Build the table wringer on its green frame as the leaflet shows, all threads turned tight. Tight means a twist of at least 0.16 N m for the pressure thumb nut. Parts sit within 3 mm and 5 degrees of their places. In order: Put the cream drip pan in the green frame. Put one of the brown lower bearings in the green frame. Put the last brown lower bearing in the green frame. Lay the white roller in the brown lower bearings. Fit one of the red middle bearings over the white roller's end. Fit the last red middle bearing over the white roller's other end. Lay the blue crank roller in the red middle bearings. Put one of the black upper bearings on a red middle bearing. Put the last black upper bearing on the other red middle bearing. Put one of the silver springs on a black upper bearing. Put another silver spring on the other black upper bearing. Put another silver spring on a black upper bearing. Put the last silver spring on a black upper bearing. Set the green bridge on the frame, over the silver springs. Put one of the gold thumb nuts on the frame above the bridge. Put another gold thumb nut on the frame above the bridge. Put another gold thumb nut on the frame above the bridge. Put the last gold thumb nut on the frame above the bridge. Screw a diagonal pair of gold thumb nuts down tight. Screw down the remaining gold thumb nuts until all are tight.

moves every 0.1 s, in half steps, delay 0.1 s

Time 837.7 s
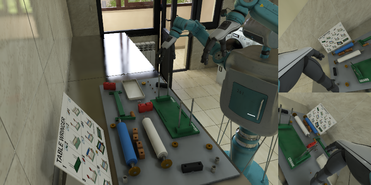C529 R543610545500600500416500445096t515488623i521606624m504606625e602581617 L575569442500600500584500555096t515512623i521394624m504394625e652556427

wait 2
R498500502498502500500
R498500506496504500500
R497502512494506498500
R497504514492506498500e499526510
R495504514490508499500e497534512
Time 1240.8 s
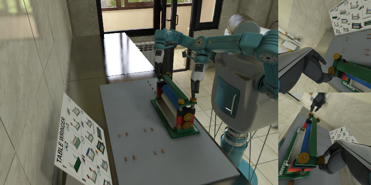C529 R529623524499600499470499405010t511530623i516566625m507544563e565593610 L563616454501600499531500595022t515479624i515428625m507457574e617554424

R510500497500472498500t501499500i500501500
R504500498500456500500t502499500i501500499
R502500498502444500500t502498500i501501500
R502502500502436500500t502498500i501502500e478510463
R500502500500434498500i500501500
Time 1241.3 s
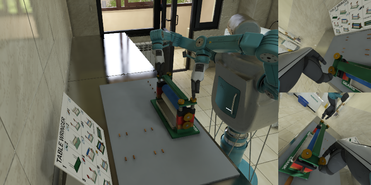C529 R530623523499600500504500400015t511526624i516569625m507544563e562596607 L563616454501600499531500595022t515479624i515428625m507457574e617554424

R500500500500440498500t504499501i499496500m499499511
R500500500500450500500
R500500500500466500500i499496500
R500500500t501503499
Rt501512497i501490497m500501499
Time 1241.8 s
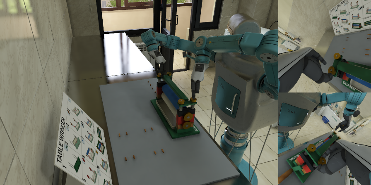C529 R530623523500600499547499412015t515525625i515567626m506543574e557598596 L563616454501600499531500595022t515479624i515428625m507457574e617554424

R500500500500500502500t502520495i503482494m500500497
R500500500t502523493i504478492
R500498500500500500500i503479492m500500497
Rt501522493i502478492m500500497
R500500500i502478492m500500497
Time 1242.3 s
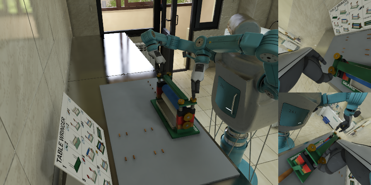C529 R530623523500600499547499412012t516528624i516565625m506543570e557598596 L563616454501600499531500595022t515479624i515428625m507457574e617554424

R500500500500508500500t501520494i503480493m500500497
R500500500500524500500t501522493i504478492m500500497e509490522
R500500500500544500500m500500497
R500500500500564500500m500500497
R500498500500576500500t504522493
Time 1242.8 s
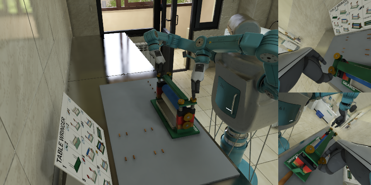C529 R530623523500600499525500403011t513528624i516564625m506544566e559597600 L563616454501600499531500595022t515479624i515428625m507457574e617554424

R500498500500578500500m500501498
R498498502498570500500t509522493e524480535
R498498502498556500500t513522493m500501499
R498498502500538500500
Rt516522493i501480492
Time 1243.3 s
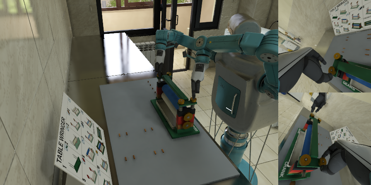C529 R531623523499600499467499406010t505529623i518564625m506545563e565593610 L563616454501600499531500595022t515479624i515428625m507457574e618554424

Rt518522493
hold
Rt520523493i501480493
R496498504500502500500t510512498i500490497
R494498506500498500500t499500500i501500500
R494498506500494500500t500499500i500501500
R494498506502492500500t500498500
